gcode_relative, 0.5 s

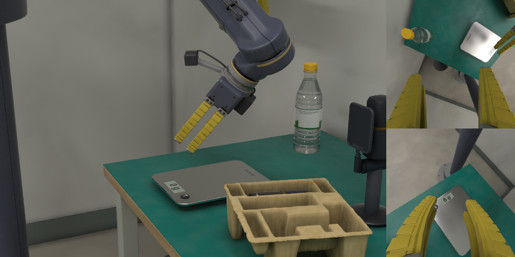R 565 -239 885, -59 19 -78, 17 98 10, 61. L 646 6 1061, 0 0 -100, -39 -92 0, 110. Camera 748 -1362 1270, -15 94 -31, 99 16 -1

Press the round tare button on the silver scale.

M2
